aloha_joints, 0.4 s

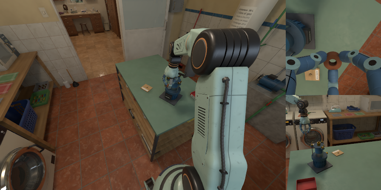R joints 20 28 85 1 64 -113, 515 -190 1095, 0 0 -100, -4 100 0, 23, tips 0 -20 147, 17 9 147, -17 9 146. Torso joints 320. Base. Camera 44 182 1573, 66 -25 -71, -35 -94 0
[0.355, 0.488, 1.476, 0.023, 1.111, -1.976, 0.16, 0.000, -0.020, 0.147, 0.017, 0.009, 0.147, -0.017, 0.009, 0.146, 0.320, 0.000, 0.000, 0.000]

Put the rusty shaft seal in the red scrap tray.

[0.355, 0.487, 1.477, 0.023, 1.111, -1.977, 0.06, 0.000, -0.008, 0.142, 0.005, 0.000, 0.140, -0.006, 0.001, 0.140, 0.320, -0.010, -0.026, 0.055]
